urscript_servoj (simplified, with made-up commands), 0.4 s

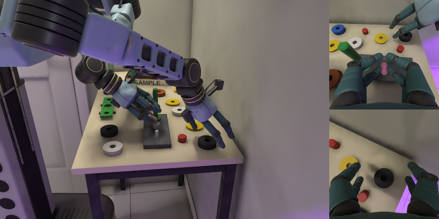R joints 93 41 -119 89 -99 34 -68, 597 -158 46, 42 27 -87, 55 -84 0, 100, tips 18 -58 131, 19 58 131, -19 58 131, -19 -58 131. L joints 90 -15 -119 95 -135 91 40, 428 -94 72, 76 11 -64, 14 -99 0, 6, tips 19 12 130, 19 -10 129, -19 -13 131, -19 14 131. Torso joints 689. Base. Camera 467 -795 424, -1 90 -44, 100 1 0
right: servoj([1.6188, 0.7080, -2.0729, 1.5449, -1.7337, 0.6002, -1.1861])
right: rq_move(28)
right: set_thumb([0.018, -0.058, 0.131])
right: set_index([0.019, 0.058, 0.131])
right: set_middle([-0.019, 0.058, 0.131])
right: set_ring([-0.019, -0.058, 0.131])
left: servoj([1.5682, -0.2652, -2.0805, 1.6632, -2.3580, 1.5904, 0.7030])
left: rq_move(242)
left: set_thumb([0.019, 0.012, 0.130])
left: set_index([0.019, -0.010, 0.129])
left: set_middle([-0.019, -0.013, 0.131])
left: set_ring([-0.019, 0.014, 0.131])
set_torso([0.689])
set_base([0.000, 0.000, 0.0000])

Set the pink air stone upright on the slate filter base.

right: servoj([1.6191, 0.7083, -2.0731, 1.5458, -1.7345, 0.6002, -1.1853])
right: rq_move(27)
left: rq_move(255)
left: set_thumb([0.019, 0.005, 0.127])
left: set_index([0.019, -0.001, 0.125])
left: set_middle([-0.019, 0.002, 0.124])
left: set_ring([-0.019, -0.001, 0.124])
set_base([0.000, 0.000, -0.0001])
